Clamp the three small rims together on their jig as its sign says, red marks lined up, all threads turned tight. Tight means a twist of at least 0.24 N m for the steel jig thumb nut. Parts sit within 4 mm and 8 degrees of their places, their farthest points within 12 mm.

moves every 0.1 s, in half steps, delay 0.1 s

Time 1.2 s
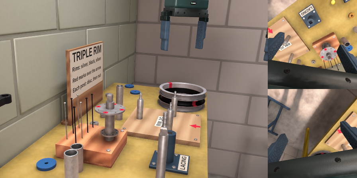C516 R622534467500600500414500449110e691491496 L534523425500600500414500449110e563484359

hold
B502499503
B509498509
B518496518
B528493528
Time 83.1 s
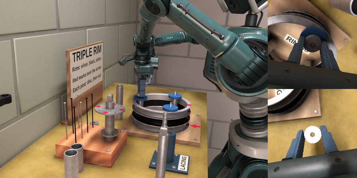C516 R518584554492587451401500516034e589528615 L512582509500600500499500600033e518491444

L498500504502598498500
L498500504502602498500
L498500504504604499500
L498502504504604499500e484526486
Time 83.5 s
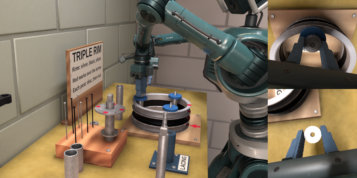C516 R518584554492587451401500516034e589528615 L512582509500600499565501576033e515496441

L500502504504604499500
L500502504504604497500
L500502504504604497500
L500502504504604497500e487524488
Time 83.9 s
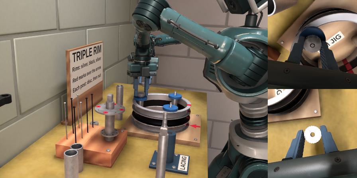C516 R518584554492587451401500516034e589528615 L512582509499600499598501521033e512500439

L500502504505604495500
L500502504503604494500
L501502504503604494500
L502502502503604494500e491522493
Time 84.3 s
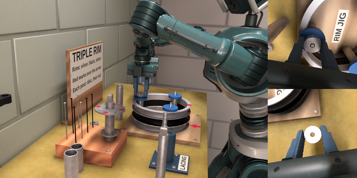C516 R518584554492587451401500516034e589528615 L512582510498600500581501441033e509506437

L502502502503604494500
L502502502501604494500
L502502502501604494500
L502502502500604496500e494520499
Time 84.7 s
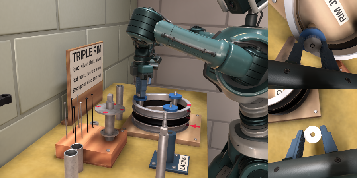C516 R518584554492587451401500516034e589528615 L512582510499600500528501404033e508509436

L502502500500604496500
L502502500500602496500
L502502500500600496500e496516500
L502502500502592496500
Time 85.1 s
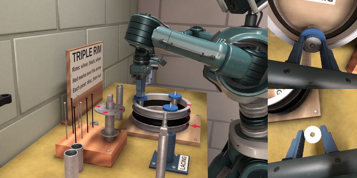C516 R518584554492587451401500516034e589528615 L512582510499600500447500415033e507514435

L502502500502578496500
L502502500502548498500
hold
hold
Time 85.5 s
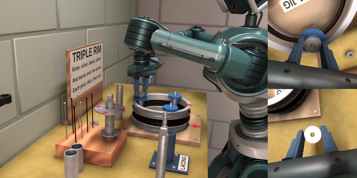C516 R518584554492587451401500516034e589528615 L512582510499600500420499440033e507516435

hold
L500502498500500498515
hold
hold
hold
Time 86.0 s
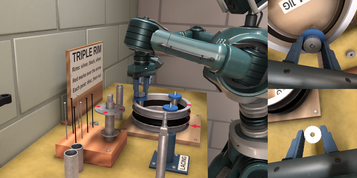C516 R518584554492587451401500516034e589528615 L512582510500600499420499440043e506516435

hold
hold
L500500502500482500500
L500500502500452502500
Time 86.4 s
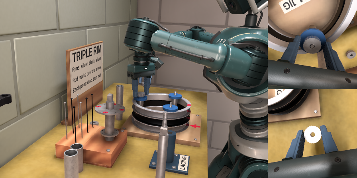C516 R518584554492587451401500516034e589528615 L512582510500600500421500439048e506516435

L500500500500424502500e504484502
L500500500498406502500
L500500500498398502500
L500500500498396502500
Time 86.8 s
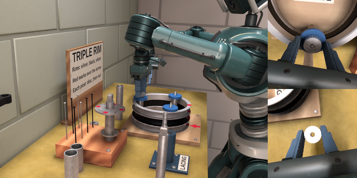C516 R518584554492587451401500516034e589528615 L512582510500600500466500406048e507514435

L502500500498396502500e506480503
L502500500498396502500
L500498500498394502500
L500500500498394502500
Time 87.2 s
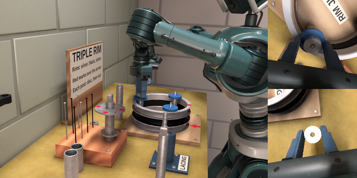C516 R518584554492587451401500516034e589528615 L512582510500600500550500413048e508509436

L500500500498396502500e509476505
L500500502500396502500
L500498500498396504500
L500500500498396502500
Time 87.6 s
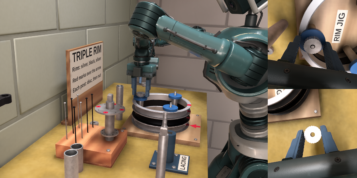C516 R518584554492587451401500516034e589528615 L512582510500600500596500471048e510505437

L500500500498394502500e511476509
L500500500498394502500
L500498502498396502500
L500498500498396502500
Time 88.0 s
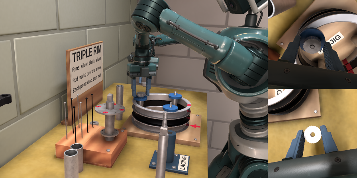C516 R518584554492587451401500516034e589528615 L512582510500600500589500546048e512500439

L500500500498396502500e518470514
L502500500498396502500
L502498502498396502500
L500498500498394502500
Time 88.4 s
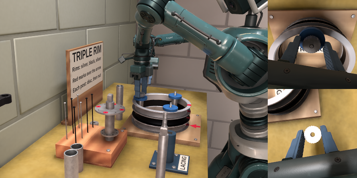C516 R518584554492587451401500516034e589529615 L512582510500600500532500595048e516494442

L500500500498400502500
L500500500498412502500
L500500500500436500500
L500500502500470500500
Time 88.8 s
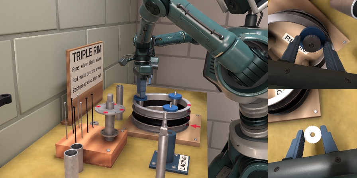C516 R518584554492587451401500516034e589528615 L512582510500600500474500597048e519490445

L500500500500492500500
hold
hold
L500500500500502500460
L500500500500500500460
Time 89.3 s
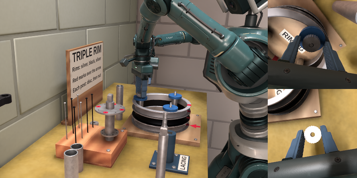C516 R518584554492587451401500516034e589528615 L512582510500600500467500594048e520489445

L500500500500500500460
L500500500500500500461
hold
hold
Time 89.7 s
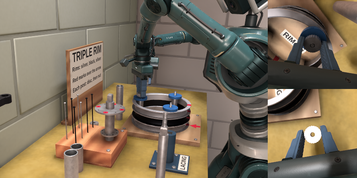C516 R518584554492587451401500516034e589528615 L512582509500600500467500594034e520489445

L500498504500518500500
L498500504502548500500
L498500504502576498500e485518490
L498500504502594498500
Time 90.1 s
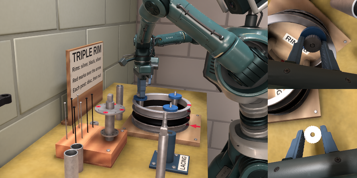C516 R518584554492587451401500516034e589528615 L512582509500600499497501600034e518491444

L498500504504604499500
L498500504504606499500
L498500504504606499500
L498502504504606497500
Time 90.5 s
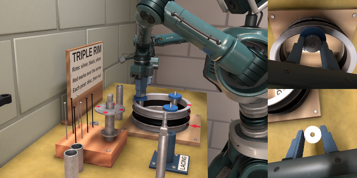C516 R518584554492587451401500516034e589528615 L512582509499600499566502575034e514497441

L498502504504606497500e486526486
L500502504504606497500
L500502504504606497500
L500502504505608495500
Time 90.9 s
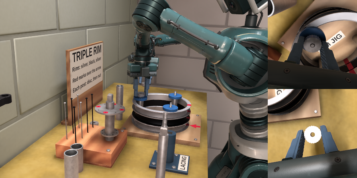C516 R518584554492587451401500516034e589529615 L512582509498600498598502518034e512500439

L500502504505608495500e487526488
L500502504505606495500
L501502504503606494500
L502502502503606494500
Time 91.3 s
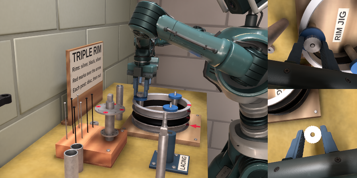C516 R518584554492587451401500516034e589528615 L512582510498600500578502437034e509507437

L502502502501606494500e493520495
L502502502501606494500
L502502502500606496500
L502502502500606496500
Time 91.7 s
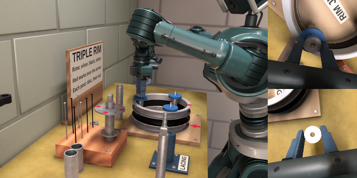C516 R518584554492587451401500516034e589528615 L512582510499600501512501401034e508511435

L502502500500606496500e494520499
L502502500500606496500
L502502500500600496500
L502502500502588496500e498510502
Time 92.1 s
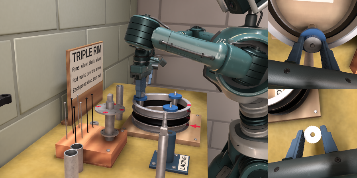C516 R518584554492587451401500516034e589528615 L512582510499600500448500415034e507514435

L502502500502564496500
L502502498502532498500
hold
hold
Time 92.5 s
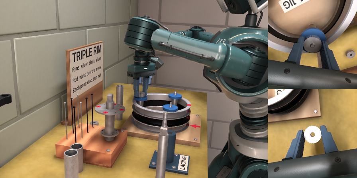C516 R518584554492587451401500516034e589528615 L512582510499600500420499440034e507515435

hold
L502502498500498498514
hold
hold
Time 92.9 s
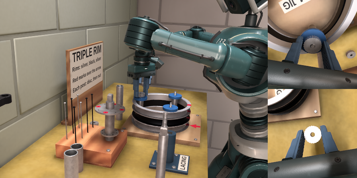C516 R518584554492587451401500516034e589528615 L512582510500600500420499440044e507515435

hold
L498500502500482500500
L498500500500450500500
L500500500500420502500
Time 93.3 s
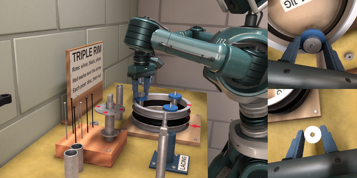C516 R518584554492587451401500516034e589528615 L512583510500600500431500427048e507515435

L500500500498402502500
L502500500498394502500
L500498500498392502500e506480503
L500498500498392502500
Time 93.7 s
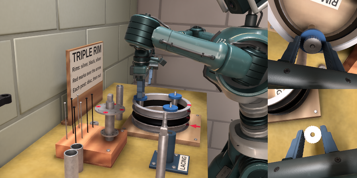C516 R518584554492587451401500516034e589528615 L512583510500600500499500400048e507512435

L500500502498390502500
L500500502498390502500e507478507
L500500500498390502500
L500500500498390502500
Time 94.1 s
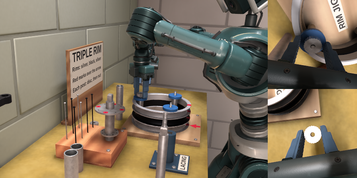C516 R518584554492587451401500516034e589528615 L512583510500600500563500423048e508509436

L500500500498390502500
L500498500498390502500e511474507
L500500500498390502500
L502500500498392502500
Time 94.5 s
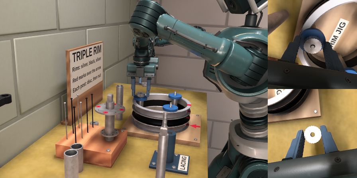C516 R518584554492587451401500516034e589528615 L512583510500600500600500492048e510505437

L502498500498392502500
L500498500498390502500
L500500502498390502500e518468516
L500500502498390502500
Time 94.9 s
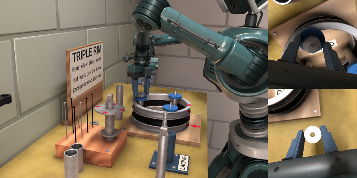C516 R518584554492587451401500516034e589528615 L512583510500600500575500566048e513500439

L500498502498390502500
L500500500498390502500
L500500500498390502500
L500500500498398502500
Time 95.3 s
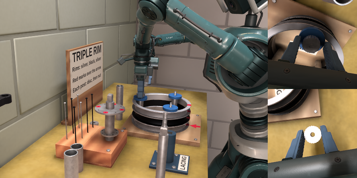C516 R518584554492587451401500516034e589528615 L512583510500600500495500600048e518492444

L500498500498408500500
L500498500498432500500
L500500500500468500500
L500500500500492500500
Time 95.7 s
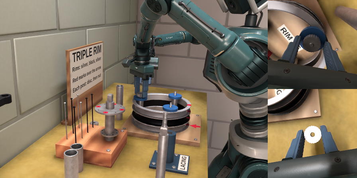C516 R518584554492587451401500516034e589528615 L512582510500600500448500586048e521488446

hold
hold
L502500500500502500460
L500500500500502500460
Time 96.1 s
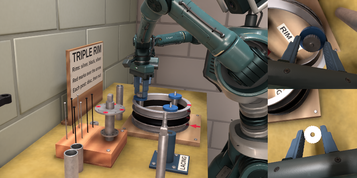C516 R518584554492587451401500516034e589528615 L512583510500600500448500586046e521488446

L500500500500500500460
L500500500500500500463
hold
hold
L498500502500518500500
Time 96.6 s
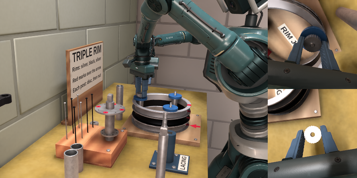C516 R518584554492587451401500516034e589528615 L512583510500600500449500586034e521488446

L498500502502550500500
L498502502502580500500
L498502502502598498500e482524486
L498502502504608499500
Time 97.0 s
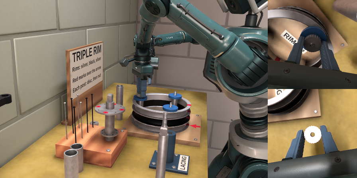C516 R518584554492587451401500516034e589528615 L512582509500600499478501598034e519491444

L498502504504612499500
L498502504504612499500
L498502504504612499500
L500502504502612498500e483528488
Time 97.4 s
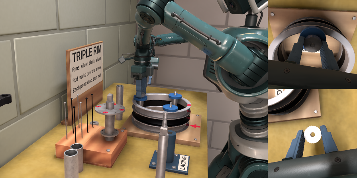C516 R518584554492587451401500516034e589529615 L512582509500600500561500579033e514498440

L500502502502616498500
L502502500502602498500
L502502500502570498500
L500502500502546498500
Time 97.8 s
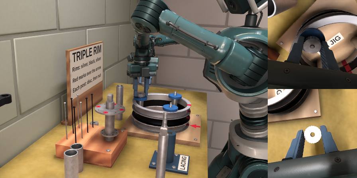C516 R518584554492587451401500516034e589528615 L512582510499600500598501519034e511503438

L500502500500542498500e496506498
L500502500500542498500
L500502500500542498500
L500502498500540498500
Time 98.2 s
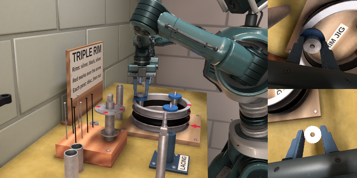C516 R518584554492587451401500516034e589528615 L512582510499600500600501495034e511504438

L500502498500538498500
L500502500500538498500
L500502500500538498500
L500502500500540498500
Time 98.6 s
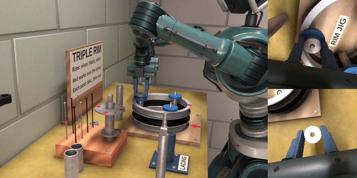C516 R518584554492587451401500516034e589528615 L512583510499600500594501466033e510506437

L500502500502542498500
L500502500502542496500
L500502500500542498500
L500502500500540498500e500504502
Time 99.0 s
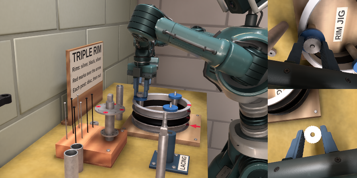C516 R518584554492587451401500516034e589528615 L512583510500600501581501441034e509508436

L500502500500540498500
L498502500500538498500
L498502500500538498500
L500502500500556498500
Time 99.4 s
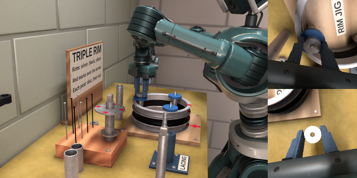C516 R518584554492587451401500516034e589528615 L512583510500600501563501423033e508509436

L500502500500588498500
L500502500500592498500
L500502500500568498500e498508502
L500502500500548498500
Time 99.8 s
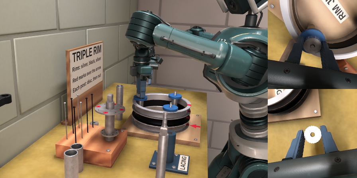C516 R518584554492587451401500516034e589528615 L512583510500600501516501401034e507512435

L500502500500544500500
L500502500500542500500
L502500500500542498500
L500500500500550498500
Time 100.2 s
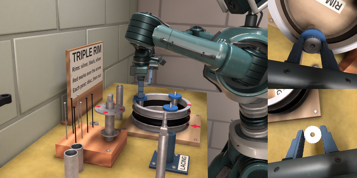C516 R518584554492587451401500516034e589528615 L512583510500600501491501400034e507513435

L500502500500566498500
L500502500500568500500
L500502500500558500500e500502502
L500500500500540500500
